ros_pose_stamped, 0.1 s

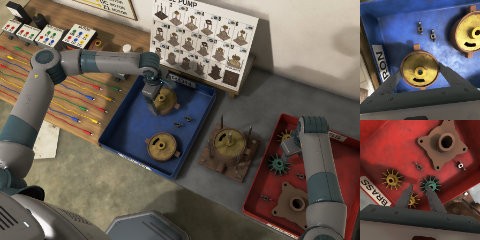R 711 -365 891, 0 0 -100, -81 58 0, 48. L 652 192 878, 0 0 -100, -99 -16 0, 120. Base. Camera 272 -333 1980, 28 33 -90, 57 -81 -12
right_pose: {position: {x: 0.7114, y: -0.3646, z: 0.8910}, orientation: {x: 0.456, y: -0.890, z: -0.002, w: 0.001}}
right_gripper: {position: 0.0475}
left_pose: {position: {x: 0.6517, y: 0.1918, z: 0.8778}, orientation: {x: 0.763, y: -0.647, z: 0.001, w: 0.001}}
left_gripper: {position: 0.1199}
base: {forward: 0.0000, left: 0.0000, turn_left: 0.000}

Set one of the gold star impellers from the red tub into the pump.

right_pose: {position: {x: 0.7654, y: -0.4049, z: 0.8951}, orientation: {x: 0.456, y: -0.890, z: -0.001, w: 0.000}}
left_pose: {position: {x: 0.6518, y: 0.1917, z: 0.8820}, orientation: {x: 0.763, y: -0.647, z: 0.002, w: 0.002}}
left_gripper: {position: 0.1096}
base: {forward: 0.0001, left: 0.0000, turn_left: 0.000}
